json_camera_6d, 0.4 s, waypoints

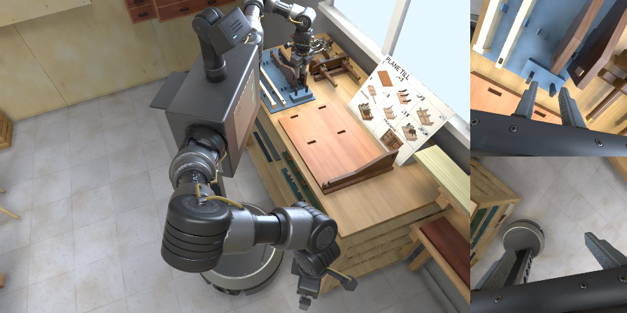R 187 324 839, 9 61 79, -30 77 -56, 110. L 326 -416 1636, 9 61 79, 78 -54 33, 34. Base. Camera 1216, -9 -61 -79
{"right": {"position": [0.187, 0.324, 0.839], "rotation": [0.950, 0.186, -0.252, -0.300, 0.773, -0.559], "gripper": 0.110}, "left": {"position": [0.326, -0.416, 1.636], "rotation": [-0.622, -0.585, 0.520, 0.778, -0.537, 0.326], "gripper": 0.034}, "base": [0.000, 0.000, 0.000]}

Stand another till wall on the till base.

{"right": {"position": [0.187, 0.324, 0.839], "rotation": [0.950, 0.185, -0.253, -0.300, 0.773, -0.560], "gripper": 0.110}, "left": {"position": [0.270, -0.525, 1.730], "rotation": [-0.330, -0.731, 0.597, 0.940, -0.315, 0.134], "gripper": 0.034}, "base": [0.000, 0.000, 0.000]}
